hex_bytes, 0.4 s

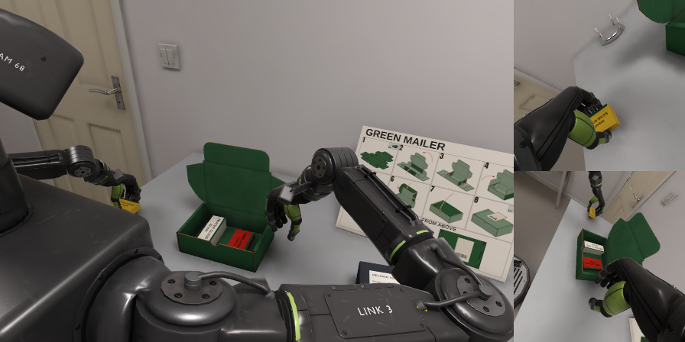R 52 505 619, 0 100 -1, -66 1 75, 30, tips 15 24 125, 21 69 126, 4 69 125, -13 70 122, -28 72 110. L -393 622 883, -1 100 -1, -43 -1 -90, 40, tips 15 -17 124, 21 -72 125, 4 -72 125, -13 -72 122, -27 -69 109. Base. Camera 1488, -1 50 87, 100 1 0

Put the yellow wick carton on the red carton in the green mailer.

800800800800800800B048008008008008008008008008008008008008008008008FA82556C8107F9A16BDC800800800800800800800800800800800800800800800800800800
